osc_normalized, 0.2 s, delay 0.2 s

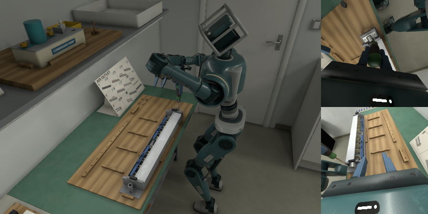R 440 -19 1017, 0 87 -50, 100 0 0, 44. L 272 48 1046, -1 0 -100, -75 66 1, 29. Base. Camera -116 1262 1828, 32 -75 -58, -93 -37 -3

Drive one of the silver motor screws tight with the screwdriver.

[0.000, 0.000, 0.000, 0.000, 0.000, 0.000, 0.19, -0.006, -0.012, -0.016, 0.000, 0.000, 0.000, 1.00, 0.000, 0.000, 0.000]
